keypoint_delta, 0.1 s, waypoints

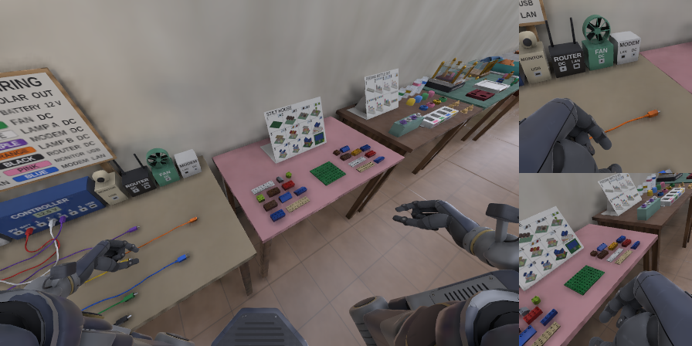R 381 413 247, -56 69 45, 63 0 78, 9, tips 15 30 124, 15 64 126, 6 44 74, -10 40 66, -22 39 59. L -375 541 183, 52 82 25, 44 0 -90, 9, tips 15 -30 124, 15 -64 126, 7 -44 74, -10 -40 66, -21 -39 59. Base. Head 0 46. Camera 673, 0 72 70, 100 0 0

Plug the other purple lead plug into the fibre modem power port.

R500500500498500496504500503t500500500i500500500m500500500r500500500l500500499 L464509521501500496498500504t501500500i500500500m500500500r500500500l500500500 B500500500 E502499
